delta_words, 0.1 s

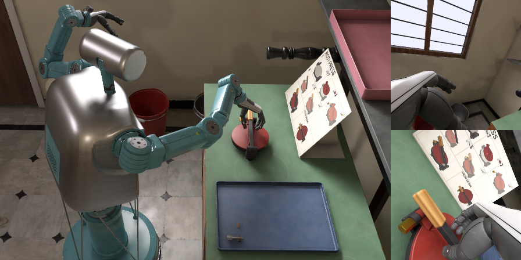R 252 1284 1313, 0 96 -28, 100 -1 -5, 34, tips 15 22 125, 21 71 125, 4 72 125. L -321 1002 1620, 80 59 -8, -7 -3 -100, 96, tips 15 12 123, 21 -106 124, 4 -106 125. Base. Camera 2115, 1 71 71, 100 -1 0

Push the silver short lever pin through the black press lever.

R up 2 close 1t500500500i500500500m500500500 L right 0
